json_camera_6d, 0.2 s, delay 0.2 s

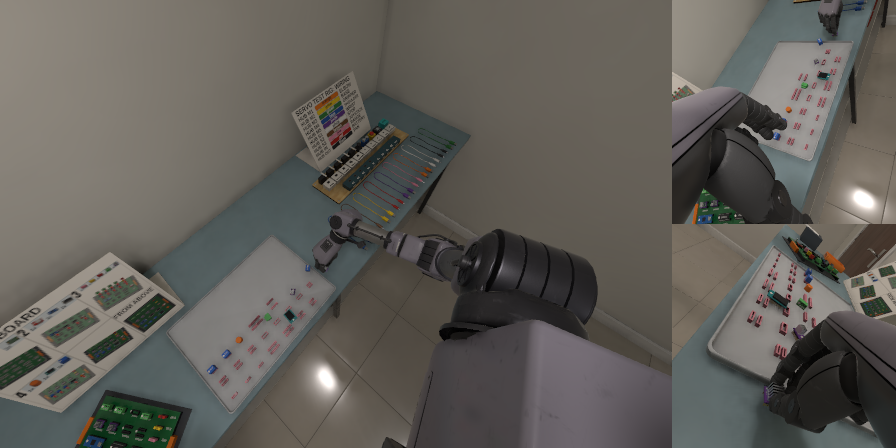R -39 162 942, -9 58 81, -74 51 -45, 0, tips 14 40 124, 22 61 126, 5 49 123, -11 40 60, -27 38 55. L -290 487 373, 18 63 75, 14 74 -66, 96, tips 15 12 123, 26 -105 124, 5 -106 125, -16 -106 122, -40 -102 103. Base. Head -64 60. Camera 936, 0 -50 -87
{"right": {"position": [-0.039, 0.162, 0.942], "rotation": [0.667, 0.638, -0.384, -0.739, 0.505, -0.445], "gripper": 0.000, "thumb": [0.014, 0.040, 0.124], "index": [0.022, 0.061, 0.126], "middle": [0.005, 0.049, 0.123], "ring": [-0.011, 0.040, 0.060], "little": [-0.027, 0.038, 0.055]}, "left": {"position": [-0.290, 0.487, 0.373], "rotation": [0.975, -0.219, -0.044, 0.137, 0.743, -0.655], "gripper": 0.096, "thumb": [0.015, 0.012, 0.123], "index": [0.026, -0.105, 0.124], "middle": [0.005, -0.106, 0.125], "ring": [-0.016, -0.106, 0.122], "little": [-0.040, -0.102, 0.103]}, "base": [0.000, 0.000, 0.000], "head": [-1.118, 1.049]}

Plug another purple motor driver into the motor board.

{"right": {"position": [-0.039, 0.142, 0.908], "rotation": [0.667, 0.638, -0.385, -0.739, 0.505, -0.446], "gripper": 0.000, "thumb": [0.019, 0.062, 0.114], "index": [0.020, 0.043, 0.119], "middle": [0.005, 0.046, 0.120], "ring": [-0.011, 0.041, 0.057], "little": [-0.027, 0.039, 0.051]}, "left": {"position": [-0.290, 0.487, 0.373], "rotation": [0.975, -0.219, -0.043, 0.137, 0.743, -0.655], "gripper": 0.096, "thumb": [0.015, 0.012, 0.123], "index": [0.026, -0.105, 0.124], "middle": [0.005, -0.106, 0.125], "ring": [-0.016, -0.106, 0.122], "little": [-0.040, -0.102, 0.103]}, "base": [0.000, 0.000, 0.000], "head": [-1.117, 1.049]}
